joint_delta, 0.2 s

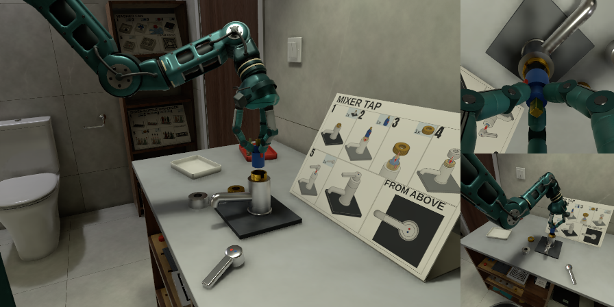R joints 35 27 84 -35 -91 -122, 434 -324 1001, 0 0 -100, 16 99 0, 15, tips 0 -16 151, 13 8 151, -13 8 152. Torso joints 824. Camera -126 -830 1229, 65 70 -31, 72 -69 -4

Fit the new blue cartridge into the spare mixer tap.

R499500485494509511486t500516492i481487487m520487487
